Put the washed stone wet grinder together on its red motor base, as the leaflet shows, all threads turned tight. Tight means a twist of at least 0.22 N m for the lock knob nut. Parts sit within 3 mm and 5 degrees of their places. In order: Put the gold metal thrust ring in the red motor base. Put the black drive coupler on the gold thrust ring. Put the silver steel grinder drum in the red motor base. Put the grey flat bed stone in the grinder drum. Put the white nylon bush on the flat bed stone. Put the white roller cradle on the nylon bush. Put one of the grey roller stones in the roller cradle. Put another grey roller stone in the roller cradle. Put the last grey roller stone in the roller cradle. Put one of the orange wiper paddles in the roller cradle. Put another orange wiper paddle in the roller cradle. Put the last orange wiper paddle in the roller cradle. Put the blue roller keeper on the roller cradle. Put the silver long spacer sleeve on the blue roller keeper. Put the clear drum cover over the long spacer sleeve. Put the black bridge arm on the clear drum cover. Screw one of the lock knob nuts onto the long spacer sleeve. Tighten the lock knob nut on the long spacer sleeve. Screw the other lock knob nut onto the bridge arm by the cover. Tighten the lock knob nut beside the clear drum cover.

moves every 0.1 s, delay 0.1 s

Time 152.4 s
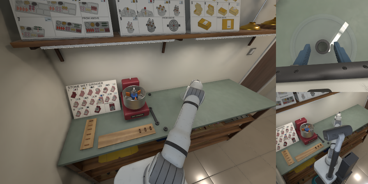C538 R644667449529587541581500442055e578588352

R500515499
R500510500
R500506500
hold
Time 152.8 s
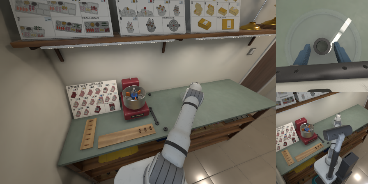C538 R644674449529587541581500442055e579592352

hold
R500500500500500500475
hold
hold
hold
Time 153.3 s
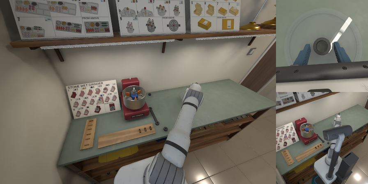C538 R644674449529587541581500442053e579592352

hold
hold
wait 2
R500493500
R499486500
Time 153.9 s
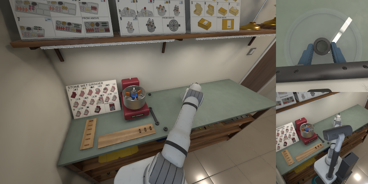C538 R644674449529587541581500442041e579592352

R497476499
R494468498
R487459496
R478454494
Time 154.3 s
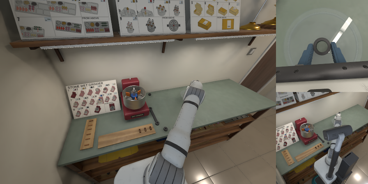C538 R643665449529587541581500442041e578585351

R467453491
R459456488
R452461487
R448465486
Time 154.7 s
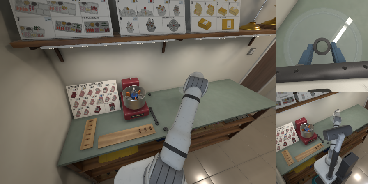C538 R630646445530586541581500442041e569564346

R446468485
R446469484
R445470484
R445470485
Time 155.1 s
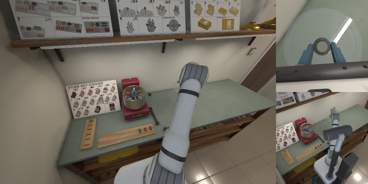C538 R607632439530586541581500442041e555545337

R444472485
R444473485
R443475484
R442477484
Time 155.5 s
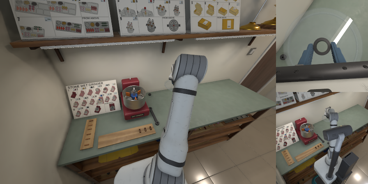C538 R583620432530586541581500441041e541533326

R441479484
R441481484
R441483484
R440484484
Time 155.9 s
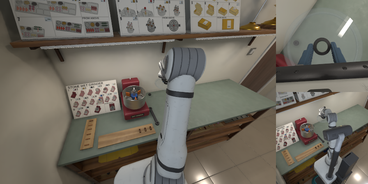C538 R558611425530586541581500441041e530525316

R439486484
R439488484
R438490483
R439491483
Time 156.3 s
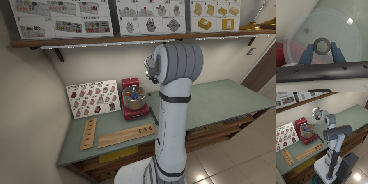C538 R532605418530586541581500441041e522522307

R442492484
R445493486
R451495487
R457497488
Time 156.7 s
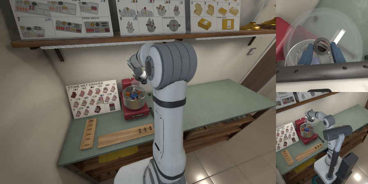C538 R507601411530586541581500441041e515521303

R465499491
R474502494
R485505496
R493506498
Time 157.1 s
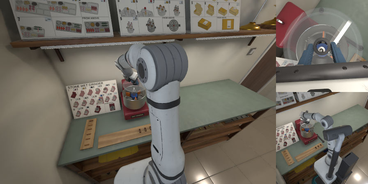C538 R492601406530586541581500441041e511521303

R498504499
hold
hold
hold
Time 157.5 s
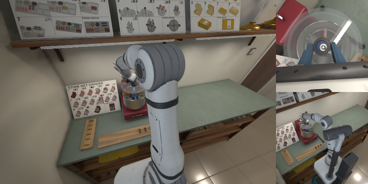C538 R490603406529587541581500441041e510521303

R501503500500500501500
R502507500499500501500
R502510499
R500511499
R500511499
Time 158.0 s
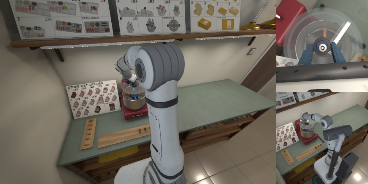C538 R491606406529587540581500441041e510522304

R500510500
R500510500
R500511500
R500515499
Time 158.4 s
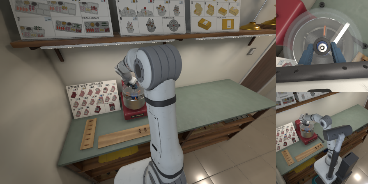C538 R491611406529587540581500441041e509522305

R500518499
R500516500
R500515499
R500510500
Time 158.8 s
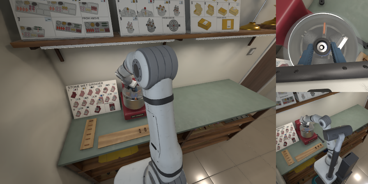C538 R491618406529587540581500441041e508523308

R500507501500500500511
hold
hold
hold
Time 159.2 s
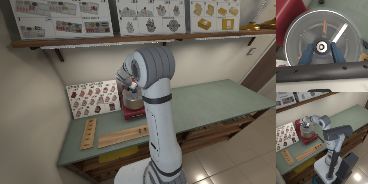C538 R490621406529587540581500441045e507524309

hold
hold
hold
R500492500
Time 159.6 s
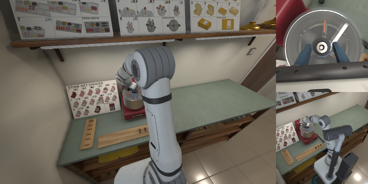C538 R490621406529587540581500441052e507524309

R500483500
R500473500500499501500
R501466500498498501482
R506457496496494502500
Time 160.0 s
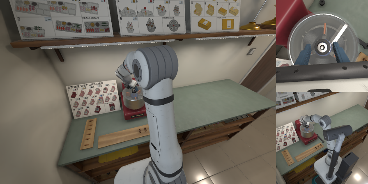C538 R490614406528587540581500442052e509523307

R514456490493490504500
R531473480490487506500
R544497472488485506500
R547519469487483505500
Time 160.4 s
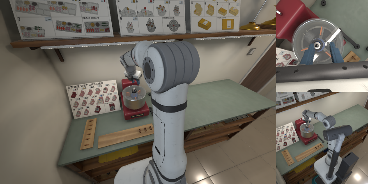C538 R497598402518592534589500454034e516519297

R544533470486481505500
R541543473484481504500
R538548476484480502500
R534552477484480501500
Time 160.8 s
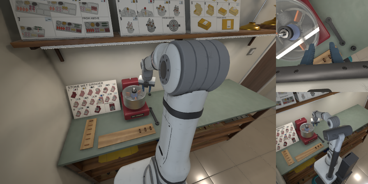C538 R517611389503598517598500479034e523517294

R531553478484481500500
R529554480485482499500
R525554483486484499500
R519551486489487498500
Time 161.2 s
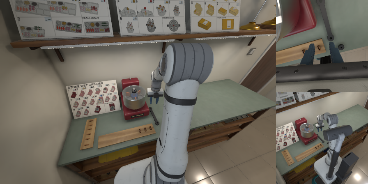C538 R530634379500600494600500508034e527522307

R514547491492489498500
R508543495495493498500
R504539498497496499500
R501533499
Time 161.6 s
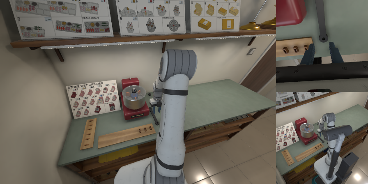C538 R537655375504598481597500524034e529530323

R500528499
R500520499
R500512500
R500506500
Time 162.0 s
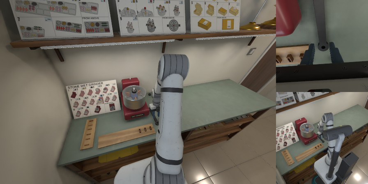C538 R537668375505598480597500526034e530536332

hold
hold
hold
R500505501
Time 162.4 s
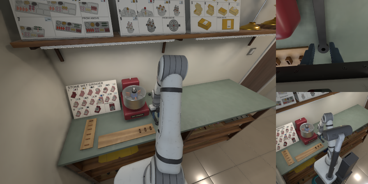C538 R537669375505598480597500525034e530536333

R500510501
R501515501
R501517500499500499500
R501514500
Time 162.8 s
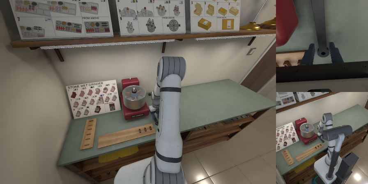C538 R537674375505598480597500525034e530539336

R500510500500500500500
R500506499
R500503499
hold
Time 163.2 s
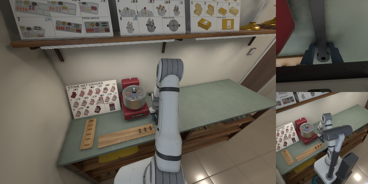C538 R537678375506598479597500525034e530542339

R500500500500500500475
hold
hold
hold
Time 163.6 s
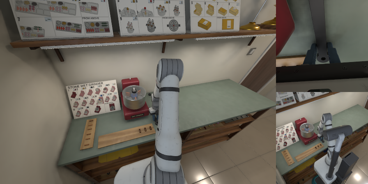C538 R537679375506598479597500525022e530542339

hold
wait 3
R500494500
R499487500
R499479500
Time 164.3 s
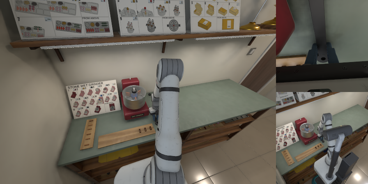C538 R537678375506598479597500525021e530541339

R500473500
R500467500
R500464500
R500461500
